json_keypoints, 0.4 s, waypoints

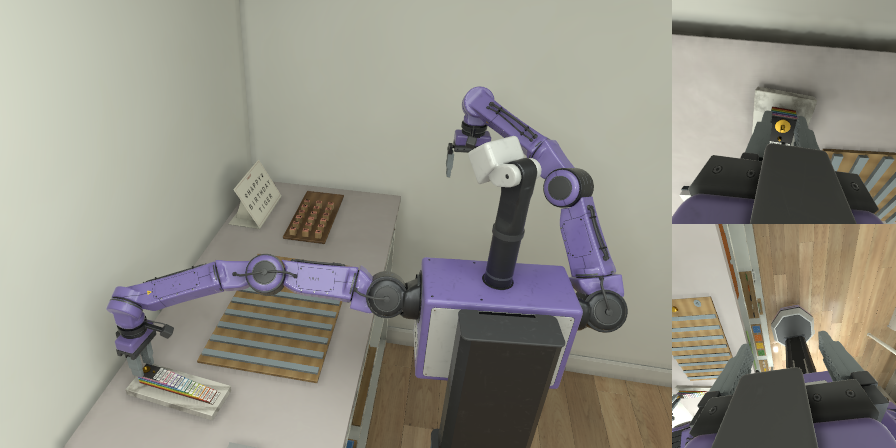R 489 30 1268, 0 0 -100, 0 -100 0, 94. L -6 858 915, 0 0 -100, 97 -23 0, 34. Base. Camera -972 280 1998, 84 7 -54, 9 -100 1
{"right": {"points": [488.8, 29.7, 1388.5, 488.8, 86.6, 1268.4, 488.8, -27.4, 1268.5]}, "left": {"points": [-6.2, 858.1, 1035.3, 20.2, 851.7, 915.4, -32.4, 864.0, 915.3]}, "base": [0.0, 0.0, 0.000]}

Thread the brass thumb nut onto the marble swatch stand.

{"right": {"points": [488.6, 29.5, 1388.5, 488.7, 86.4, 1268.5, 488.7, -27.6, 1268.5]}, "left": {"points": [21.2, 841.6, 1058.3, 47.7, 835.2, 938.4, -4.9, 847.5, 938.2]}}
